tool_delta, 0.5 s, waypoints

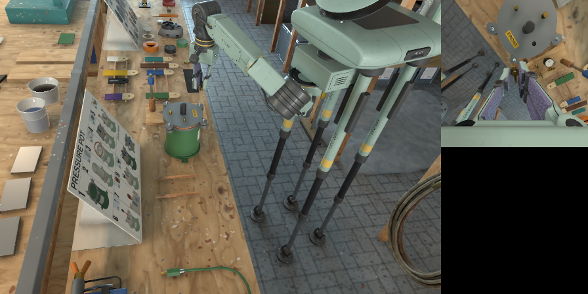R -4 623 1003, 0 100 1, -92 0 40, 14. Base. Camera 879, 7 67 73, 100 -10 0

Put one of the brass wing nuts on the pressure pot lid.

R501499507500500496486 B500500500
